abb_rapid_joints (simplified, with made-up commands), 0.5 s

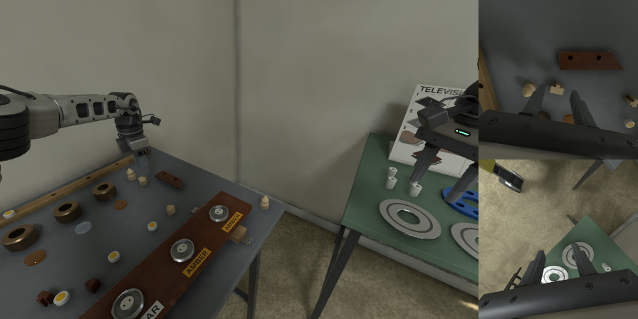R joints 112 30 -104 76 -71 92 -91, 520 -170 1011, 1 0 -100, 71 70 1, 48. L joints 102 58 -123 50 -70 77 -35, 491 544 865, 0 0 -100, -39 -92 0, 45. Torso joints 353. Base. Head 24 33. Camera 122 36 1247, 77 34 -54, 41 -91 0
T_ROB_R: MoveAbsJ [112.3,30.4,-104.4,76.4,-70.8,91.6,-90.9], v10, fine, tool0;
T_ROB_R: g_MoveTo 47.9;
T_ROB_L: MoveAbsJ [102.0,58.3,-123.0,50.3,-70.2,77.0,-35.2], v10, fine, tool0;
T_ROB_L: g_MoveTo 44.5;
Set_torso [353.3];
Set_base [0.0,0.0,0.0];
Set_head [23.9,32.9];

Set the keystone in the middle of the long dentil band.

T_ROB_L: MoveAbsJ [99.0,60.8,-123.2,53.2,-70.6,72.9,-34.6], v80, fine, tool0;
Set_base [-0.2,-0.1,0.0];
